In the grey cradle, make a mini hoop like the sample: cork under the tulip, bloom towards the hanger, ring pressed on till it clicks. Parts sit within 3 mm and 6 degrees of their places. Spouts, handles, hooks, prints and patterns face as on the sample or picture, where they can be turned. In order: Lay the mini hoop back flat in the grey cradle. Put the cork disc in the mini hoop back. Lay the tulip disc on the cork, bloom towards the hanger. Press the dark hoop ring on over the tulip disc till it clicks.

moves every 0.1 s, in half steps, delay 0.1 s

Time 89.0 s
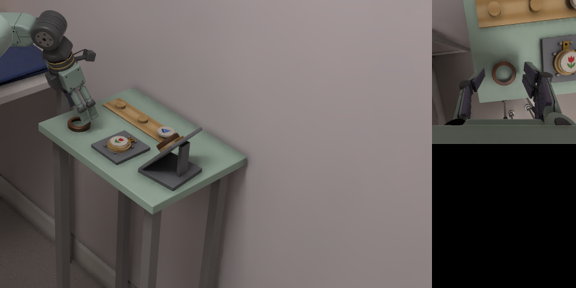C533 R438739644525595520564500423076e334698640

R500524500
R500516500
R500510500
hold
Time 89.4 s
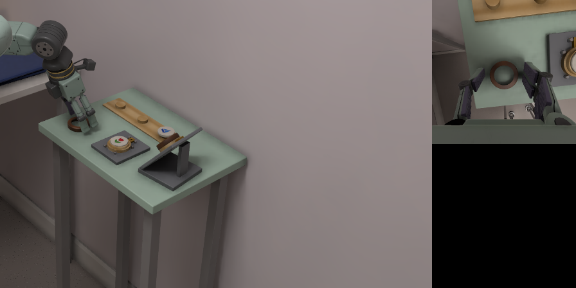C533 R438745644525595520564500423076e334701640

R500502500
hold
hold
R500500500500500500478
hold
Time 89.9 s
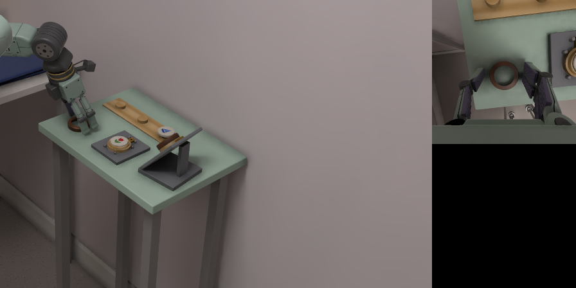C533 R438745644525595520564500423076e334701639

hold
hold
hold
hold
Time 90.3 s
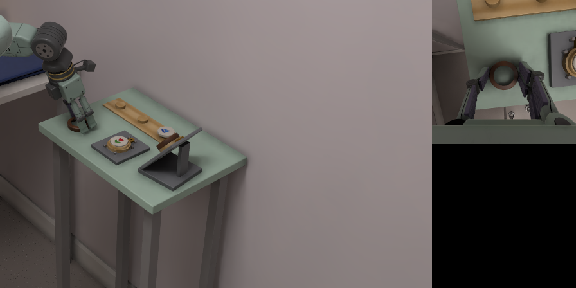C533 R438745644525595520564500423059e334701639

R501498498
R504486497500500500494
R509470491
R530456475
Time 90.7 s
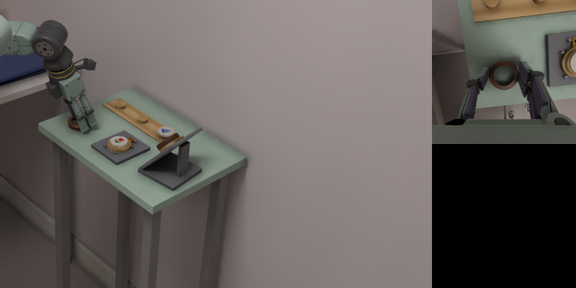C533 R439743644525595520564500423058e334700640

R552452456
R573460440
R581474433e610458545
R581486433
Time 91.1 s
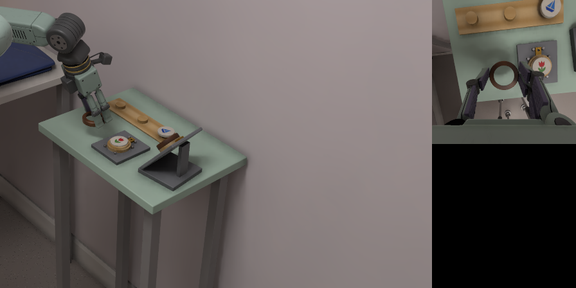C533 R451734633525595521564500423058e348691647

R574496438
R553506454
R532510472
R513506489
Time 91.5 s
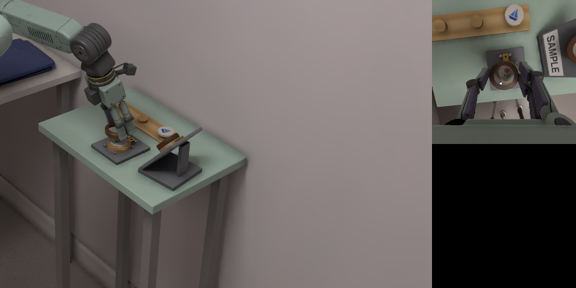C533 R465734622525595521564500423058e370683653

R504502497
hold
hold
R500512500
R500522500
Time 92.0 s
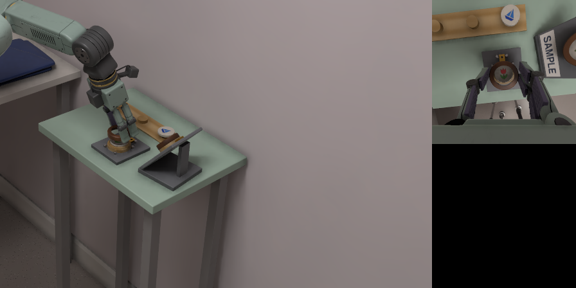C533 R466734621525595520564500423058e373683654

R500524500
R499518502
R500514500
R500510500
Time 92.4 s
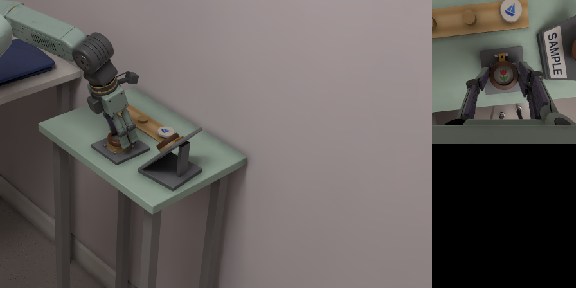C533 R466739621525595520564500423058e373685654

R500506500
R500504500
hold
hold
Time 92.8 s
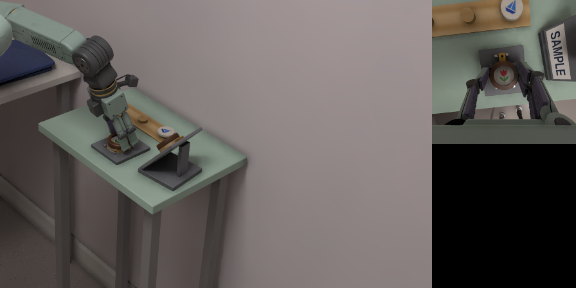C533 R466741621525595520564500423058e373686654

R500500500500500500510
R500500500500500500508
hold
hold
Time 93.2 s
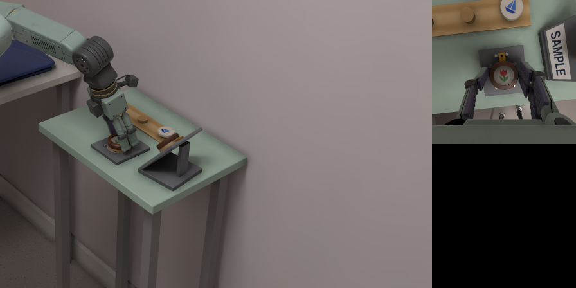C533 R466741621525595520564500423065e373686654

hold
R500492500496500507500
R498486499490500513500
R498484499486500517500
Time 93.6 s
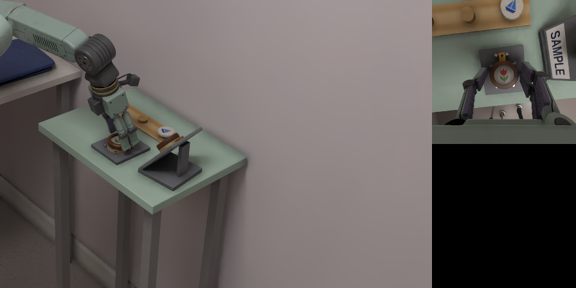C533 R466739621522596518564500423066e374685654

R498484499485500519500
R500490500490500513500
R500496500495500504500
hold
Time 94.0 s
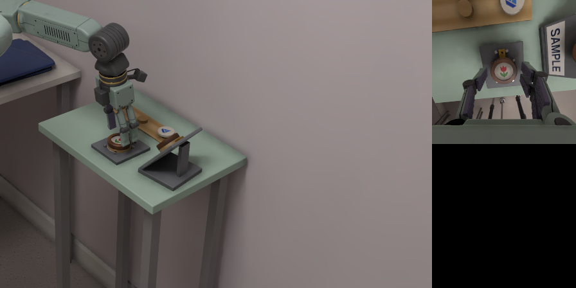C533 R466737621512599510563500423066e378684654

hold
R500502500492500509475
R500506500488500518500
R501508498488500516500
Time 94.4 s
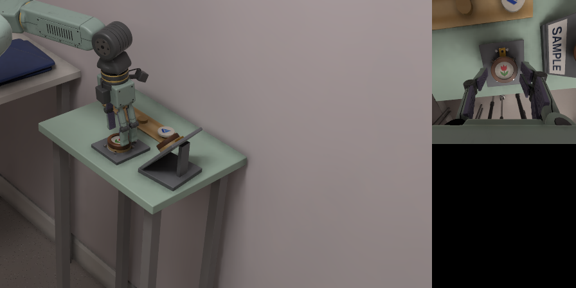C533 R466737621507600505564500423062e379684655

R498508499491500511500
R498510499
R500512500
R500514500500500500500
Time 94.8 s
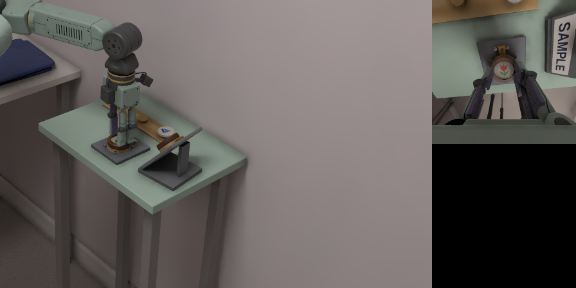C533 R466739621500600500563500423041e382685655

R500518500
R500520500
R500522500
hold
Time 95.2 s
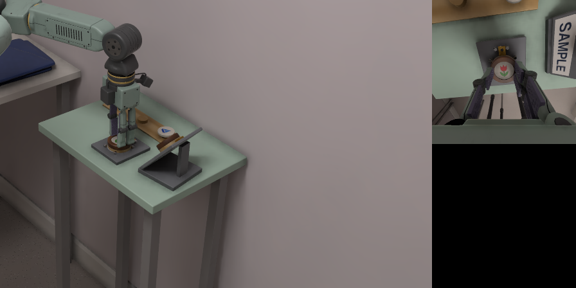C533 R466739621500600500564500423042e382685655

R500522500
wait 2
R500508500499500502504
R500494500
R500476500
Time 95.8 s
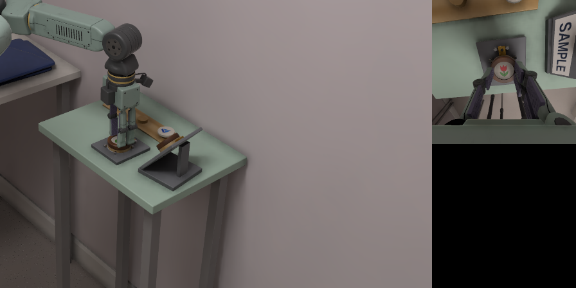C533 R466739621500600500564500423042e383685655

R498460499
R498472499
hold
hold
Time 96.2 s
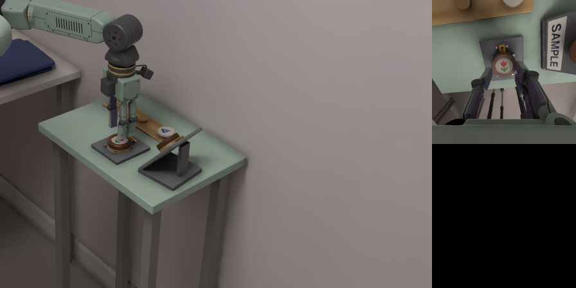C533 R466734621500600500564500423046e382682654

hold
R500486500504500493540
R500470500511500485540e476494498
R492448493514500478540
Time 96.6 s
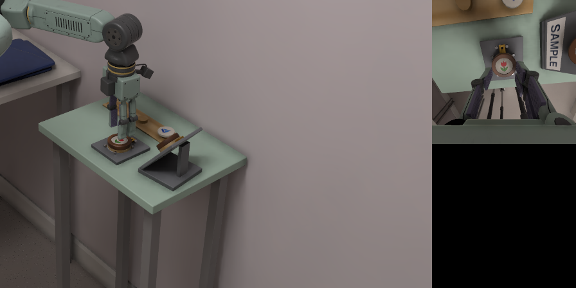C533 R466732621502600501564500423048e381682654

R485428489516500475540
R480420487517500473539
R478426486516500475500
R483444490514500478500
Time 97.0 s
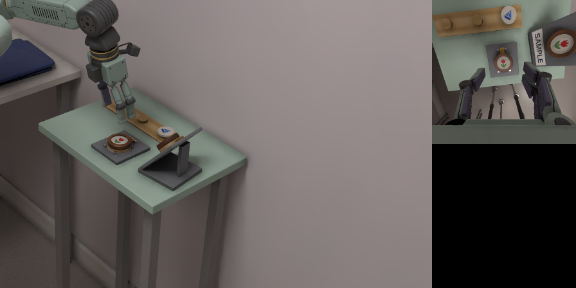C533 R463718619520597514563498423079e372676651

R490464494512500484500
R497484498507500492500
R500496500
R502500501500500500500
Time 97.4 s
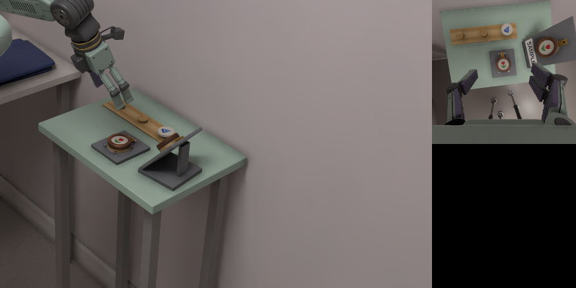C533 R460709617532592522563497422100e365674649

hold
hold
hold
hold
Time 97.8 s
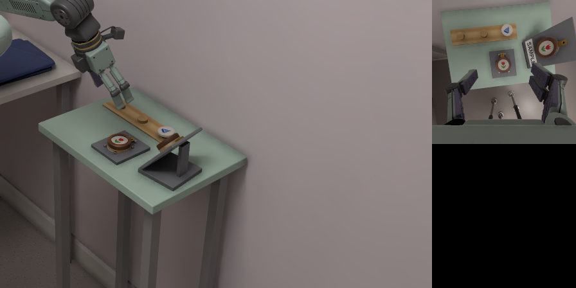C533 R460709617532592522563497422100e365674649

hold
hold
hold
hold
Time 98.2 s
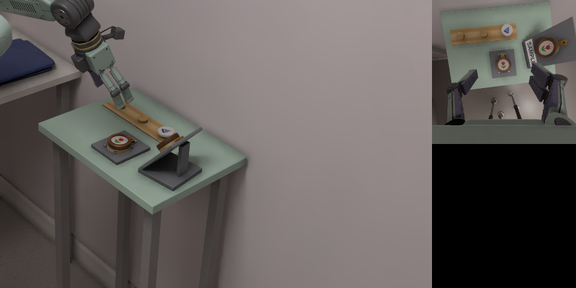C533 R460709617532592522563497422100e365674649

done
